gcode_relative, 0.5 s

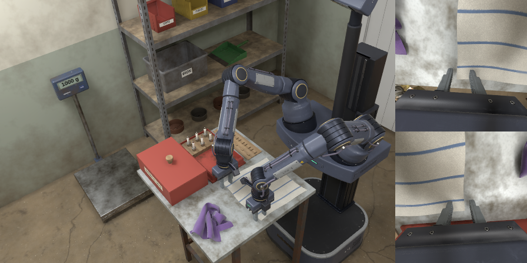R 547 -111 13, 0 0 -100, 100 0 0, 36. L 548 113 14, 0 0 -100, -100 0 0, 36. Base. Camera 1198 813 1301, -38 -66 -65, -82 57 -9

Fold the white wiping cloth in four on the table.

T1 G91 G1 X0.0 Y-0.2 Z-1.1 A-0.1 B0.1 C0.0 S0.2
T2 G91 G1 X0.0 Y0.0 Z0.0 A0.0 B0.0 C0.0 S0.0
